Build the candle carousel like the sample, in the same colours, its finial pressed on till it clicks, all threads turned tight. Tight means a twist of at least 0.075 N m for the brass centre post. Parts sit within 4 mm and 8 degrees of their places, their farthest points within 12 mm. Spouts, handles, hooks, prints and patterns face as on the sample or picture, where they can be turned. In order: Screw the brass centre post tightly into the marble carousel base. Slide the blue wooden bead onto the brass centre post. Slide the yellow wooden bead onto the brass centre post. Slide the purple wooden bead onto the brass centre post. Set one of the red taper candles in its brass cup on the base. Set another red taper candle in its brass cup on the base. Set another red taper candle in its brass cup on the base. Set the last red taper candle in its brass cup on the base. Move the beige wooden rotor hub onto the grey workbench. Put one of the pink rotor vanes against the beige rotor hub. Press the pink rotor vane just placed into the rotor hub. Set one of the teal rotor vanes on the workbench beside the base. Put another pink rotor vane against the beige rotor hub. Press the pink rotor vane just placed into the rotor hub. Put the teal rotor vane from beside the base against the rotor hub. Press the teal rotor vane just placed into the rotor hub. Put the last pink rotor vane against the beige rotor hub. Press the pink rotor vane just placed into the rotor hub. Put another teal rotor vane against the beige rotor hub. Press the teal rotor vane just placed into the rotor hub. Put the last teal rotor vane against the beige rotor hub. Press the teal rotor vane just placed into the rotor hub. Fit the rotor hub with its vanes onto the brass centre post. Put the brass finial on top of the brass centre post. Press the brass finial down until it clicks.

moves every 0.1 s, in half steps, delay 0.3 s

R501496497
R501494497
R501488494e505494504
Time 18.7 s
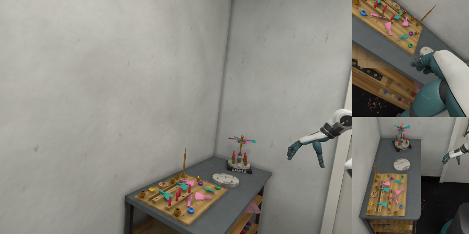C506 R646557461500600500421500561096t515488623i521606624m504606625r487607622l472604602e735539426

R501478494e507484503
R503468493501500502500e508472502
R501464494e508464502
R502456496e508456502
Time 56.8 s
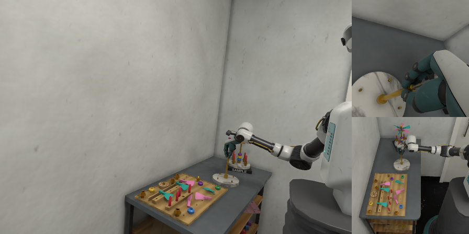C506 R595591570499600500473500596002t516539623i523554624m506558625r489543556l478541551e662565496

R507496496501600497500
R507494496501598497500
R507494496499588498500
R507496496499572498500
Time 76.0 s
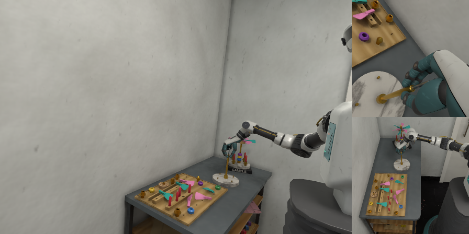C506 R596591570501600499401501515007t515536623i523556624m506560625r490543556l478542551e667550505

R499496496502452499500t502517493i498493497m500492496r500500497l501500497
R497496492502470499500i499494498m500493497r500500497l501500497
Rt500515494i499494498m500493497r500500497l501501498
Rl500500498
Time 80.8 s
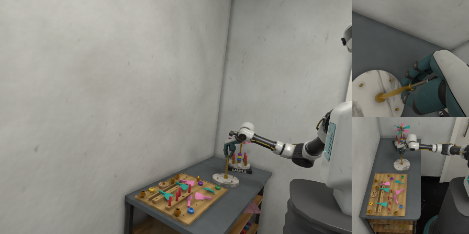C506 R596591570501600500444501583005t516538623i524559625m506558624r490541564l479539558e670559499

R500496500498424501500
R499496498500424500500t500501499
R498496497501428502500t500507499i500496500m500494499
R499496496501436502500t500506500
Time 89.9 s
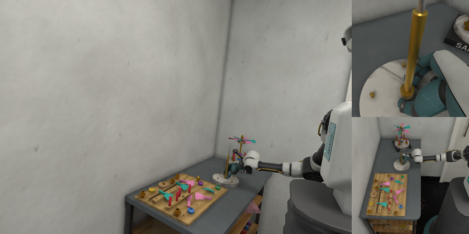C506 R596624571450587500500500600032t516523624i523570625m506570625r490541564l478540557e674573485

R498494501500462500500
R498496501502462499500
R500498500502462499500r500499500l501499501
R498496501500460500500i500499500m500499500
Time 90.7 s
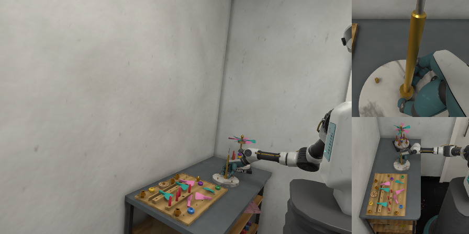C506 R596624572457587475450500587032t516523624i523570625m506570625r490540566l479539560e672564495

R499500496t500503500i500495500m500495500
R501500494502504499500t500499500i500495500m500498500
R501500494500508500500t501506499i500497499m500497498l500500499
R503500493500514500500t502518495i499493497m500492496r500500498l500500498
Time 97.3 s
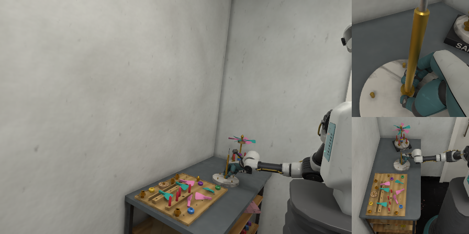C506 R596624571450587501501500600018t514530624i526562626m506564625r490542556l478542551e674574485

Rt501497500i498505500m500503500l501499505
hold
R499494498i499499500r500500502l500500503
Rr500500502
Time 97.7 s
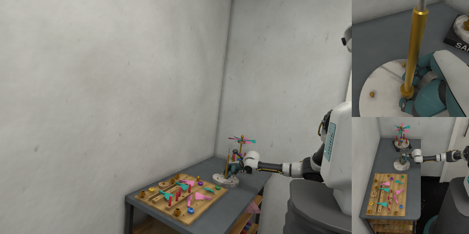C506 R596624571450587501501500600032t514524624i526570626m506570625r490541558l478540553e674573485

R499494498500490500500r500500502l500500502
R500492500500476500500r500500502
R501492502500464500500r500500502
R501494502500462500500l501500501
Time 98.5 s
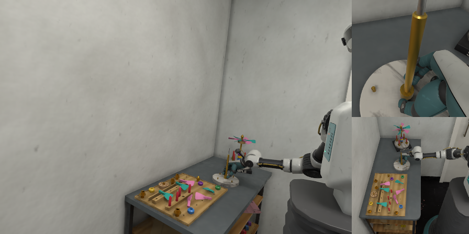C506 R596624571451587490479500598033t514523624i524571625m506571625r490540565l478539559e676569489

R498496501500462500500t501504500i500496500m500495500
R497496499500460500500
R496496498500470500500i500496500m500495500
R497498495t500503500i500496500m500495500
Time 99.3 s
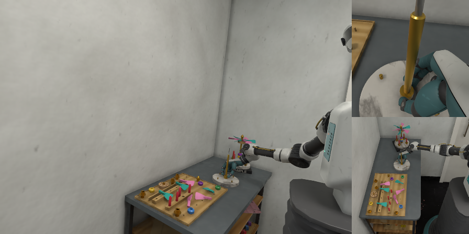C506 R596624572461586468437500578024t515526624i524566625m506564625r490540566l479539560e665561498

R503498493500522500500t500501500i499500500m500498499
R503496493500530500500t501513498i499495498m500492498r500500498l500500499
R503496493500532500500t502524493i498489496m500487495r500500497l500500497
R503496493500532500500t503529489i498485494m499484493
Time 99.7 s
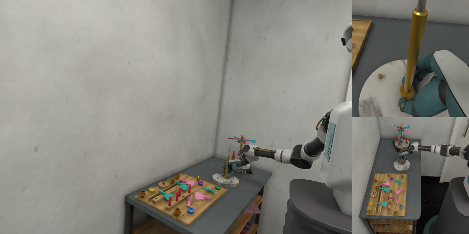C506 R596625572460586470441500581023t515524624i524562626m506563625r490540566l479539560e667562497

R503496493500534500500t503527490r500500497
R503496493500534500500t504527490i497485494m498482492r500500497l501501498
R503496493500534500500m499481492l501501498
R503498493500534500500t506526490r500500497l501501498
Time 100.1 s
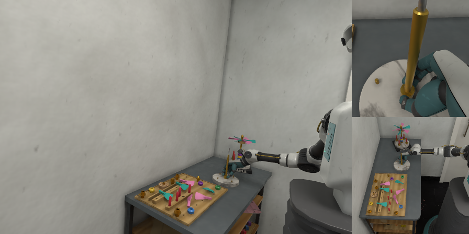C506 R596625571454587480460500592017t515530623i524561625m507563625r490540564l479539557e673566493

R503498493500534500500t507526490i497486495m500480491l500500498
R503498493500534500500r500501497l500500498
R501496494500526500500
R502496496500514500500t508526490i497485494m496479489r500501498l500501498
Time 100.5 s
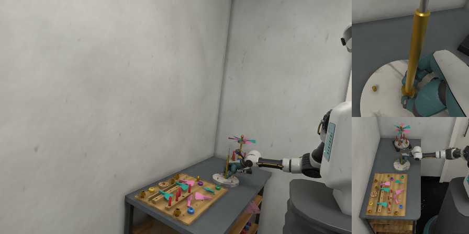C506 R596624571450586492483500599016t512530623i524560625m507563626r490540561l479540555e675570488

hold
hold
Rt506518494i497490496m497485493r500501499
Rt502505499i499497499m499495499r500501500
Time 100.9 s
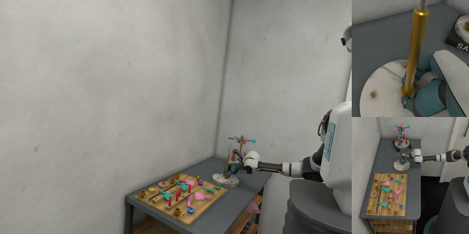C506 R596624571450586500500500600016t512531623i525560625m510563626r490541558l479540553e674573485

Rt500499500i500501500m501501500r500500501l500500501
Rt500497500i500503500m501503500r500499501
R501496497t500495500i500506500m501506499
Rt502492500i500509499m499508498r500500503l500500502
Rt502495501i499509500m498505499r500500504l501498505
Rt502498501i499504500m497501499r500499503
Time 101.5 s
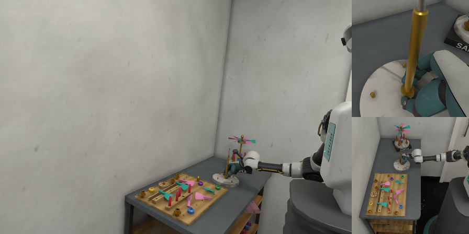C506 R596624571450586501501500600021t512529623i525563626m509566627r491542558l478541552e674573485

Rr499500502l500500503
R499494498r499500502l500500502
R499494498500496500500i500499500m500499500r500500502l500500502
R500494500499482498500r500500502
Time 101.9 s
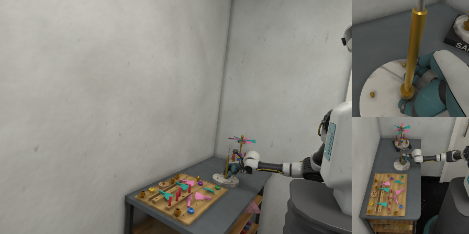C506 R596624571450586501501500600035t514522624i524572625m507572625r491541561l479539557e674573485

R500492500499470498500r500500502
R501492502500464500500r500500502
R501496502501462502500
R499496503500462500500
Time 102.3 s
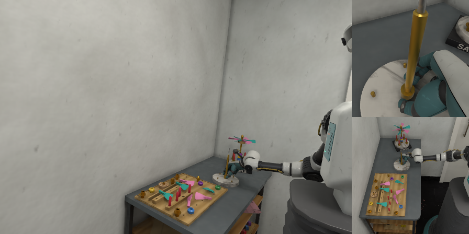C506 R596624571450587498496500600033t514523624i524571625m507571625r490541564l479539559e674572486

R498496501502462499500
R497496499502462499500
R497496499500462500500t500505500i500495500m500495500
R496494501500462500500
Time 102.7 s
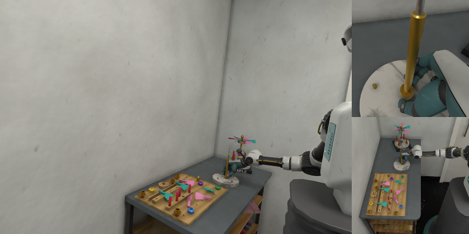C506 R596624571452586484469500595033t514523624i524570625m507570625r490541565l479539559e675567491

R497496499500464500500i500495500
R498498497500476500500t500504500i500495500m500495500
R498500494t500499500i500495500m500495500
R501502494500502500500i500495500
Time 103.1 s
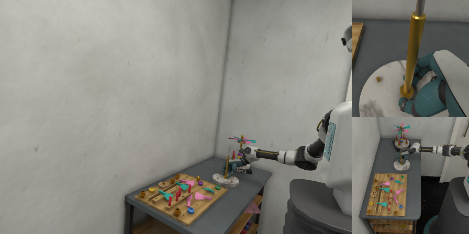C506 R596624572458587472445500583026t515526624i524567625m507567625r490541565l479539559e669563497

R501500494500506500500t500501500i499499500m500499500
R501500494501512497500t501514497i499494498m499495498r500500499l500500499
R503500493501518497500t503526492i498489496m499489495r500500497l500500497
R503500493500526500500t504531488i497485494m499485493l501500497
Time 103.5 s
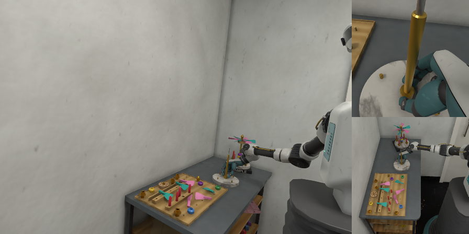C506 R596624572461586468437500578022t515526624i524562626m507563626r490541565l479539559e665562498

R504498495500530500500r500500497
R503498493500534500500t505530488i497484494m499485493r500500497l501501498
R501500494500534500500t506529489m499484493l501501498
R501500494500534500500r500500497l500500498
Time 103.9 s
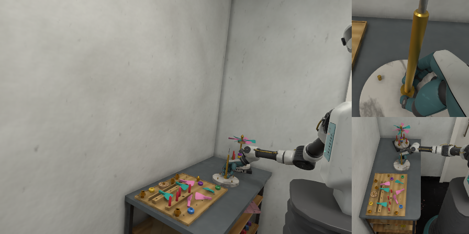C506 R596624571458587473447500585017t514530624i524562625m506563625r490541563l479539557e670563496

R502500496500536500500t509528489l500500498
R501500494500536500500t510528489m499483492r500501497l500500498
R501500494500536500500
R501502494500536500500t513528489r500501498l500501498
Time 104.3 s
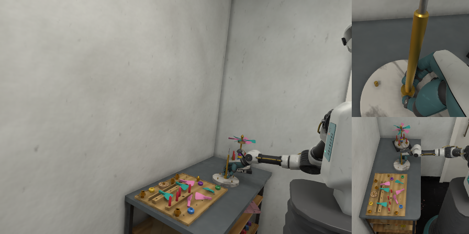C506 R596624571453587484468500595016t510531623i525561625m506563626r490541560l479540555e674567491

R501502494500532500500
R499504496499520498500t515528489i497491497m499481491r499501499
hold
Rt518528489m499480490r499501499l500501499
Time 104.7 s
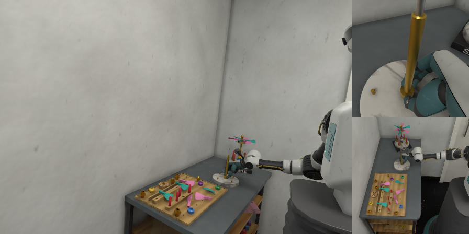C506 R596624571450586496492500600013t508532623i524556624m506564626r490541557l479540552e675571487

hold
Rt514520493i498494497m498485493
Rt504506499i499498499m498496498l500499500
R499502498t500499500i500501500m499501500r500500501l500499501
Rt500497500i500504500m500503500
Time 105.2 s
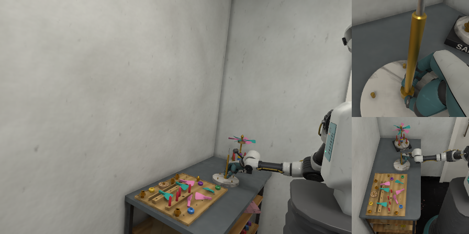C506 R596624571449586500500500600013t507533623i524556624m507564626r490542556l478542551e674573485

Rt501495500i500507501m500505500
Rt506491501i501514502m500507499r500500503l501500501
R502502499t509491501i501517502m499504499r500500504l501498506
Rt507496501i500519502m499501499r500499503
Ri499508501r501497504l500499503
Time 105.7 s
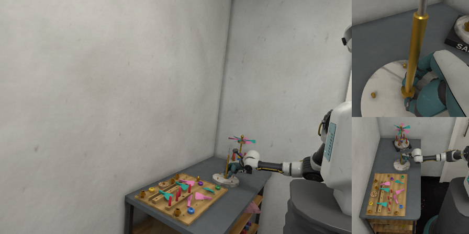C506 R596624571450586500500500600020t506528623i523557623m507569626r490542557l478541552e674573485

Ri499499501m500499500r500498504l500500502
Rt501501501i500495500m500499500r500499505l501500502
R499494496
R501492497l501500502
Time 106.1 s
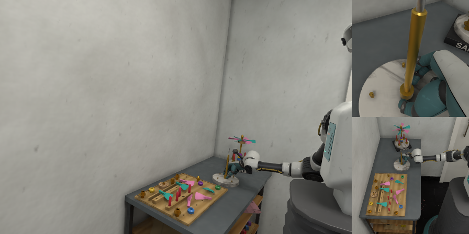C506 R596624571450587500501501600036t514523624i524576626m506571625r490540562l478539557e674573485

R509488499
R517484496
R529478486
R536474472503496501500t500495500i500505500m500505500
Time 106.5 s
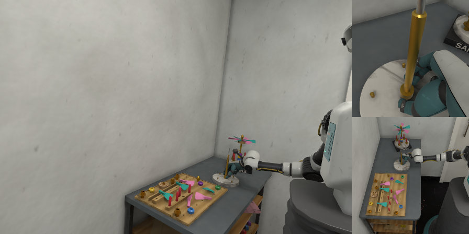C506 R596624571450587500501500600032t515523625i524571625m506570625r490540566l479539559e674573485

R534472449502490499500
R520474428500486500500i500504500
R496476410498480501500
R476478401499472498500
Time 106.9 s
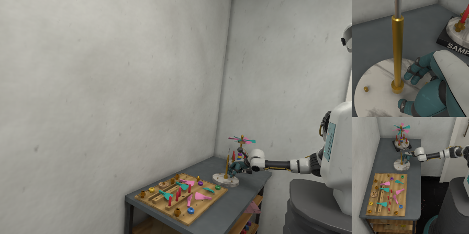C506 R603620567450587500499499600037t515521625i524573625m506572625r490540566l479539560e684567487

R458478403499466498500
R449478411499464498500
R448478420499462498500
R448478427501460497500
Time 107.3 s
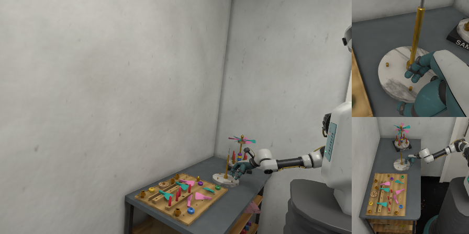C506 R602615548451587492483499599042t515518625i524575625m506575625r490540566l479539560e697555489

R446480432502458499500
R448482438500460500500
R450484442499460498500
R450484445501460497500
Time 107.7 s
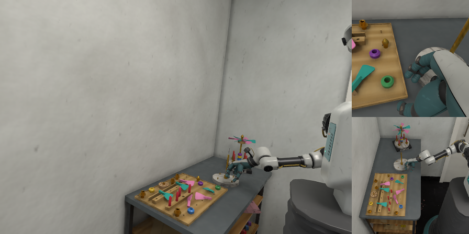C506 R591611531457588479456500590042t515518625i524575625m506575625r490540566l479539560e697557488

R448486446503460498500
R450488445502460499500
R451490446502460499500
R450490449502460499500
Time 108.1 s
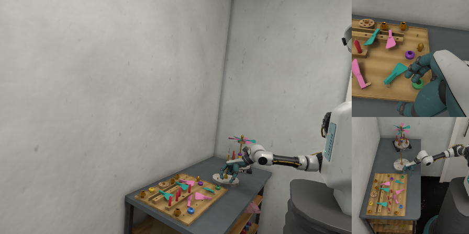C506 R581609519465588468433500574042t515518625i524575625m506575625r490540566l479539560e691564485

R447490448502460499500
R447492448503460498500
R446494447503460498500
R445496445504460499500
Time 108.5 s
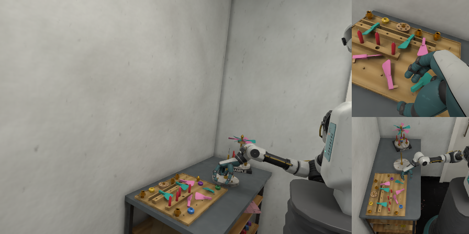C506 R571607507476589460414500551042t515518625i524575625m506575625r490540566l479539560e678575481

R443498442504462499500
R439500439504462499500
R434504436503462501500
R430512433504464499500
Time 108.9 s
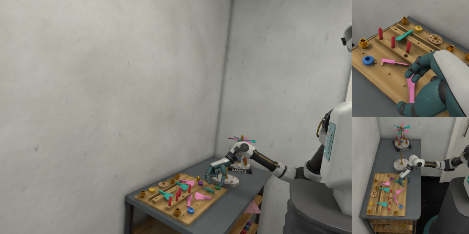C506 R560606496489590458403500524042t515518625i524575625m506575625r490540566l479539560e659584474

R427520428504468499500
R427526428506472501500
R434530436506480501500
R446530447506486501500
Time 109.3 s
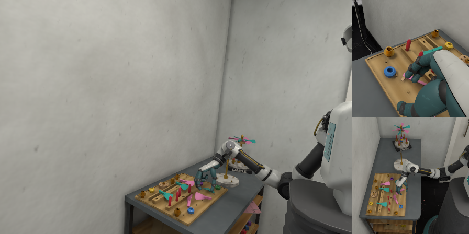C506 R547609483501591458400500498042t515518625i524575625m506575625r490540566l479539560e636587463

R464524464506494501500
R479514478
R492506488
R499500496
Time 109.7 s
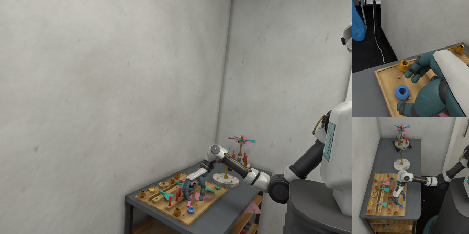C506 R534616470506592462401500484042t515518625i524575625m506575625r490540566l479539560e619585451

hold
hold
hold
hold
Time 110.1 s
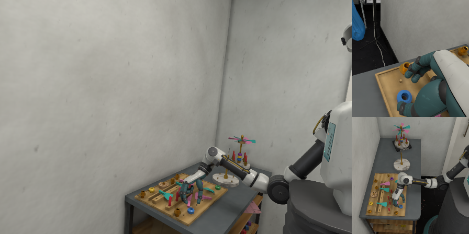C506 R532617469506593463401500484042t515518625i524575625m506575625r490540566l479539560e617585448

R500498500
R498498501
R498498501
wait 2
R501508497
R501520497
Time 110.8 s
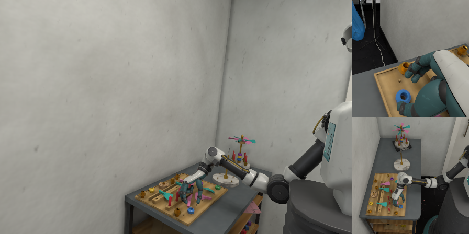C506 R532618469506593463401500484042t515518625i524575625m506575625r490540566l479539560e617585448

R501534497
R501540497t500503500
R502534499t501507499i500498500m500498500r500500499l500500499
R502518499t500502500r501500500l500499500
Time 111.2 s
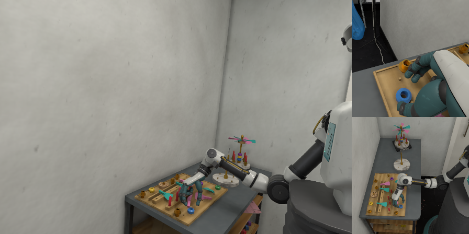C506 R532621469506593463401500484042t515518625i524575625m506575625r490540566l479539560e617585448

R501506497502498499500i500498500m500498500r501500500l500500501
Rt500498500r500500501l500500501
R499496496500500500500r499500500
R501496497t500505500i500495500m500495500
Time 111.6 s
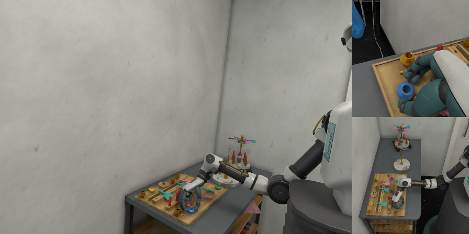C506 R532627470506593463401500484036t515523624i524574625m506574625r490540566l479539559e617585448

hold
Ri500495500m500495500
Rt500505500i500495500m500495500
Rt500500499i500495500m500495500
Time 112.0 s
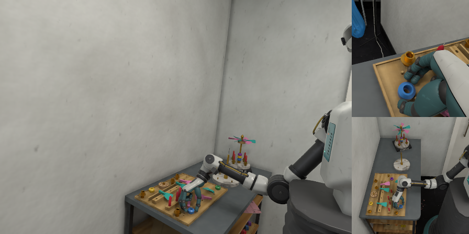C506 R532627469506593463401500483033t515523625i524571625m506571625r490540566l478539560e617585448

Rt500502500i500499500m500499500
Rt500507498i499499499m500498498r500500499l500500499
Rt501513497i499498499m500497498r500500497l501500497
Rt501513497i499496499m500496498
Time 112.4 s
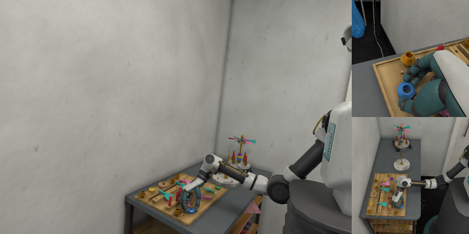C506 R532627469506593463401500483027t515524625i524566626m506566626r490540566l478539560e617585448

Rt501511498i500494499m500495499r500500497l501501497
Rt501510498r500500497l501501497
Rm500494498
Rr500500497l500500498
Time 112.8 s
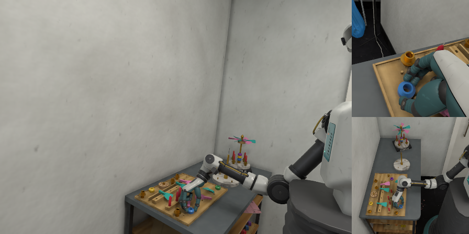C506 R532627469506593463401500483025t515527624i524568625m506568625r490540563l479539558e617585448

Rr500501497l500500498
R501496497
R502490499r500501497l500501498
R504476502500502500500
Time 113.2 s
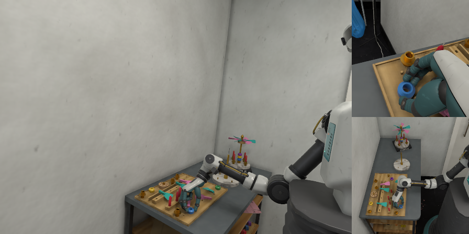C506 R532627470506593463401500483025t515527624i524567625m506567625r490540560l479540555e617585448

R509460511500506500500
R517440522500510500500t500508498i499497499m500496499r500501499l500501498
R526424536500514500500i499498499m500498500
R536416551498518501500t499496502i500499501m500499502r500499509l501498508
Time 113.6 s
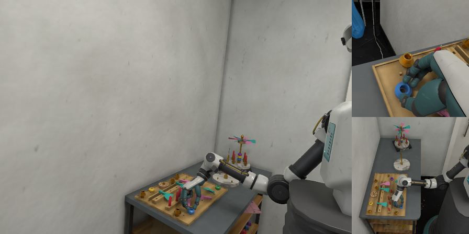C506 R532624470506593463401500484014t516534623i524563625m506563624r490541557l478541552e617585449

R543414563498520501500t499496503m500499502
R548422569498520501500t499497502i501499501m500498501
R550426573500520500500t500502501i500496500m500496500
R536450551500514500500t500505500i500496500m500495500
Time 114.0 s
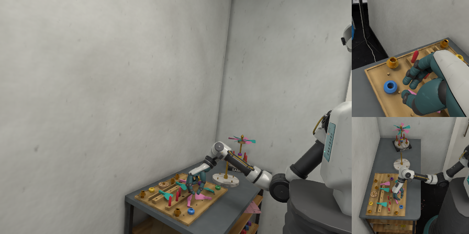C506 R538609479501592462400499496010t515537623i523561625m506561625r490540561l479540555e622586454

R515478519i500496500m500496500
Rt500505500i500496500m500495500
Rt500505500i500495500m500495500
R501496497t500502500i500499501
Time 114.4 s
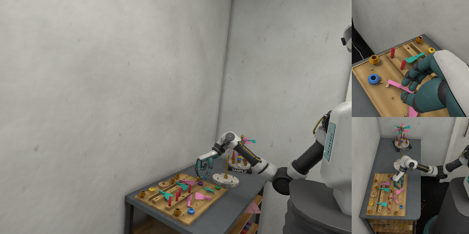C506 R546597492496592462400499508005t515537624i523557625m506556625r490540566l479539560e632584468

R502496499t499489502i500514503m499492493
Rt500474503i498534503m498486475
Rt500454500i495543500m499489458
Rt501464499i493535497m500498461
